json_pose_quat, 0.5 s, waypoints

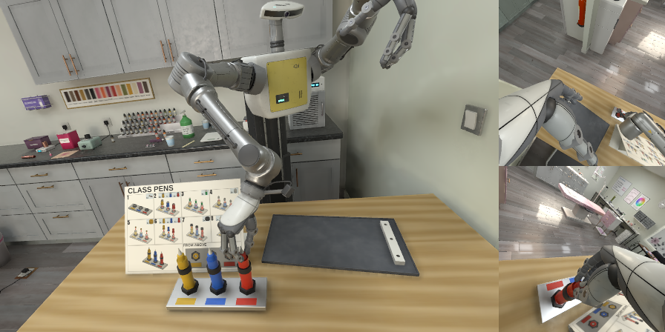R 642 -544 142, 0 -2 -100, 18 -98 2, 10, tips 17 38 134, 26 64 135, 6 65 135, -11 47 60. L 693 -204 586, -42 -54 -73, -79 -17 59, 104, tips 9 10 133, 25 -112 135, 6 -113 135, -11 -113 131. Base. Camera 1109 -708 593, -83 38 -40, 46 88 -12
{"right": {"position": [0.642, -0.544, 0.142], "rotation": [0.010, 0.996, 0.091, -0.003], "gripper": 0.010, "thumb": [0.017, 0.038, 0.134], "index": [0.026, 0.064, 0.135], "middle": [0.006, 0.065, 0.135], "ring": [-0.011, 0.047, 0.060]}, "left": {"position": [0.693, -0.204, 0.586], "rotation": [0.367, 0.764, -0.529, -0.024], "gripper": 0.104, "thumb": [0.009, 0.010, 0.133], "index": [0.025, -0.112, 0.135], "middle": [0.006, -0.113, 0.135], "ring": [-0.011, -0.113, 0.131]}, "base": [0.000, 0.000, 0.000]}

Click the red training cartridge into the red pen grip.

{"right": {"position": [0.642, -0.544, 0.140], "rotation": [0.009, 0.996, 0.089, -0.003], "gripper": 0.020, "thumb": [0.015, 0.032, 0.133], "index": [0.027, 0.071, 0.135], "middle": [0.007, 0.072, 0.135]}, "left": {"position": [0.694, -0.204, 0.586]}}
